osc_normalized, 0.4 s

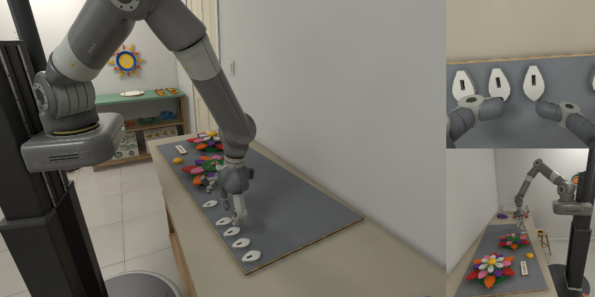R 484 -122 60, -9 1 -100, -18 98 3, 35, tips 0 -30 158, 30 125 157, 0 28 160, -30 125 157. Base. Camera 362 -762 563, 15 91 -39, 98 -18 -3

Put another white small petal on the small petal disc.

[-0.011, -0.189, -0.113, -0.004, 0.004, 0.227, 0.54, 0.000, 0.000, 0.000, 0.000, 0.000, 0.000, 0.000, 0.000, 0.000, 0.000, 0.000, 0.000, 0.000, 0.000, 0.000]
